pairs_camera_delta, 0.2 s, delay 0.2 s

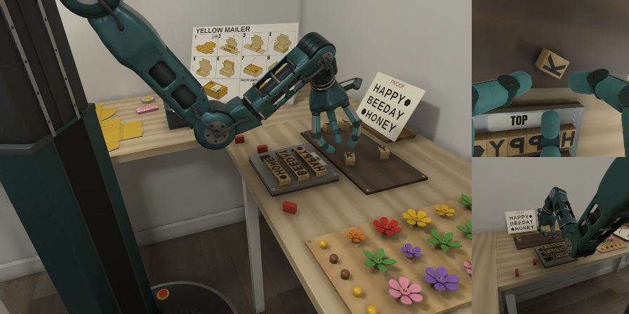R 257 -36 837, 34 90 27, -17 34 -93, 39, tips 0 -28 152, 24 14 152, -24 14 153. Base. Camera 1317, -9 -87 -49

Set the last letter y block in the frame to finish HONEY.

position x=+82 y=-14 z=+11 rotation rx=-2.6 ry=-17.7 rz=-13.5 grip=+1 thumb thumb_x=+0 thumb_y=+0 thumb_z=+0 index index_x=+0 index_y=+0 index_z=+0 middle middle_x=+1 middle_y=-1 middle_z=+0 | base forward=+0 left=+0 turn_left=+0.0
